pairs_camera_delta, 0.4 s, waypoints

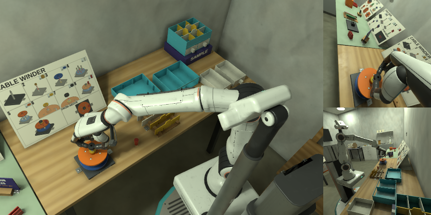R -285 163 1170, -7 63 77, -99 -12 1, 11, tips 24 43 154, 25 87 156, 9 64 89, -14 61 80, -31 59 72. Base. Camera 1913, 7 -64 -77

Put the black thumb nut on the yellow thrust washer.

position x=-1 y=+1 z=+2 rotation rx=-0.2 ry=-0.1 rz=+0.1 grip=-11 thumb thumb_x=+1 thumb_y=+5 thumb_z=-2 index index_x=+1 index_y=-5 index_z=-2 middle middle_x=+0 middle_y=+0 middle_z=+0 ring ring_x=+0 ring_y=+0 ring_z=+0 little little_x=+1 little_y=-1 little_z=+0 | base forward=+0 left=+0 turn_left=+0.0
